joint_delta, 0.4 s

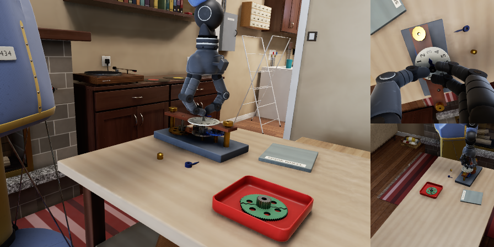R joints 121 20 -119 100 -67 25 -50, 771 -44 103, 1 0 -100, -79 -61 -1, 5, tips 0 -16 159, 15 15 161, -15 7 158. Torso joints 511. Camera 845 -822 278, -15 95 -26, 98 17 4

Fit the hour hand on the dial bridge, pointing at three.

R489501502500501490534495t500503499i500494497m500500500
